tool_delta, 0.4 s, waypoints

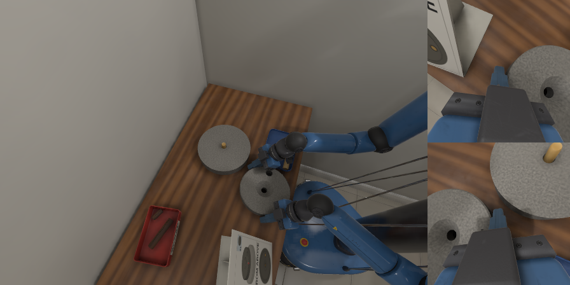R 106 821 339, -66 74 -11, -16 0 99, 0. L 134 823 120, -66 75 -6, -8 1 100, 0. Base. Camera 861, -7 87 49, 100 8 0

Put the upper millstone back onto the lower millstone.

R518486481500501503500 L520514480499501496501 B500500500
